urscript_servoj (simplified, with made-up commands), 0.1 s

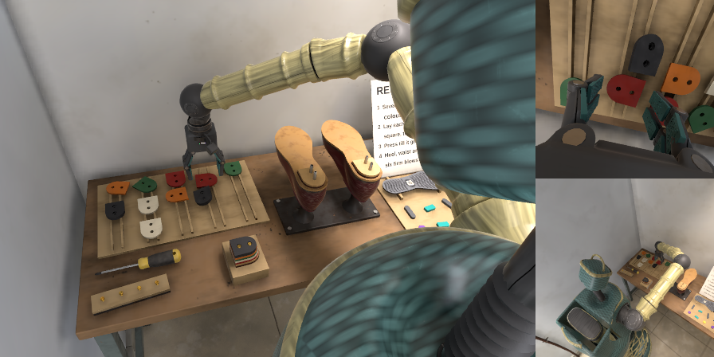R joints 105 15 54 78 -67 -64 63, 858 -7 61, -1 -1 -100, 18 98 -1, 76. Torso joints 639. Base. Camera 2 204 822, 66 -32 -67, -41 -91 3
servoj([1.8335, 0.2620, 0.9351, 1.3603, -1.1653, -1.1095, 1.0937])
rq_move(82)
set_torso([0.639])
set_base([0.000, 0.000, 0.0000])

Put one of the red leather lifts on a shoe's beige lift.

servoj([1.8258, 0.2602, 0.9246, 1.3599, -1.1725, -1.0899, 1.0965])
set_base([0.000, 0.000, 0.0003])
